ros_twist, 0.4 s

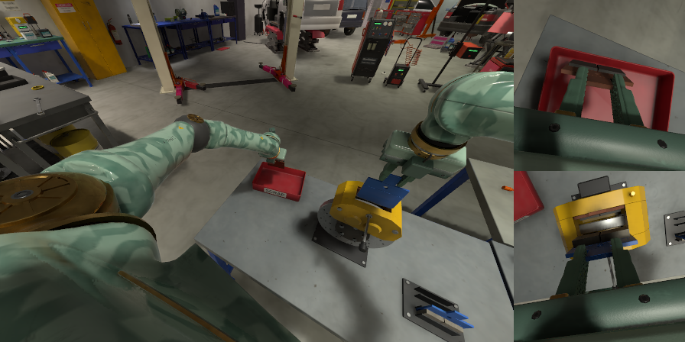R 525 -34 390, 26 3 -97, 13 -99 1, 28. L 659 368 146, 58 18 -80, 31 -95 1, 28. Base. Camera 106 50 697, 56 43 -71, 61 -79 0

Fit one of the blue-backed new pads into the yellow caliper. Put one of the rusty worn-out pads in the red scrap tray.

right_twist: {linear: {x: -0.006, y: -0.004, z: -0.073}, angular: {x: 0.00, y: 0.00, z: 0.00}}
right_gripper: {position: 0.000}
left_twist: {linear: {x: 0.001, y: 0.000, z: -0.111}, angular: {x: 0.00, y: -0.01, z: 0.00}}
left_gripper: {position: 0.025}
cmd_vel: {linear: {x: 0.000, y: 0.000}, angular: {z: 0.000}}
